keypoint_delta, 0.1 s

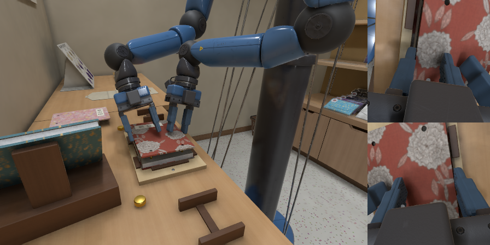R -110 255 510, 33 87 -36, -91 18 -38, 68. L -19 260 548, -19 92 -34, -88 -31 -36, 36. Base. Camera 323, 0 40 92, 100 0 0

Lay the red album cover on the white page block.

R503502501498499500507500503 L499499500501500500492499497 B500500500
